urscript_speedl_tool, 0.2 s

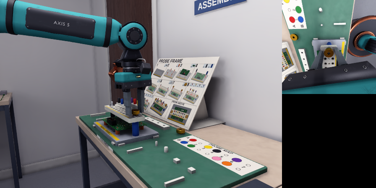R -25 158 672, 1 100 0, -77 0 -64, 38. Camera 265, -1 16 99, 100 3 0

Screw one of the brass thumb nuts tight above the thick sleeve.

speedl(in_tool([0.000, 0.000, 0.000, 0.01, 0.00, 0.22]), a=5)
rq_move(255)
